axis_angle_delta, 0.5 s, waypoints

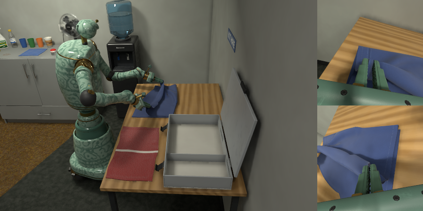R 474 -300 84, 69 37 -63, 19 -92 -34, 4. L 631 82 76, 90 -21 -39, -22 -97 1, 11. Base. Camera 358 -1822 997, 11 85 -52, 99 -15 -5

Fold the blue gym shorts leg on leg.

right position: -2.5 0.5 -2.4; rotation: -0.01 0.98 0.22 0.1; gripper: 0.6
left position: -1.8 0.6 -1.4; rotation: 0.23 0.94 0.26 0.7; gripper: 0.5
base: -0.1 0.0 0.0
